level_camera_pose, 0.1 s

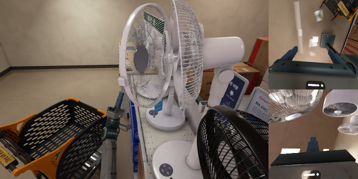R -61 426 674, 28 -81 52, 32 59 74, 0. L -1177 292 284, 0 100 0, 100 0 8, 110. Camera 1873, 1 51 86, 100 -1 0
R485606418528419552532559574000 L206573321500600500600500508110

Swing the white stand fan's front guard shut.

R490609414551419528528546584000
